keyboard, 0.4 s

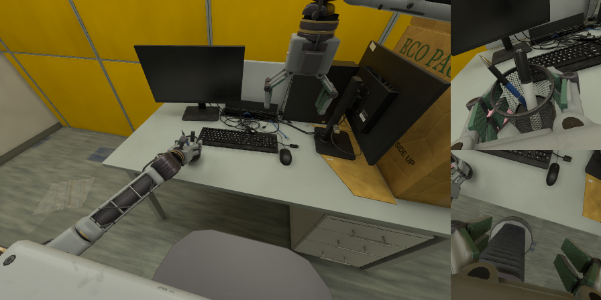R 168 206 370, 0 100 0, 97 0 -23, 112. L -161 512 567, 17 39 91, 98 -1 -18, 78. Camera 1347, 0 69 72, 100 0 0

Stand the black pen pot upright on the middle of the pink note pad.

L> a11 w5 q1 x5
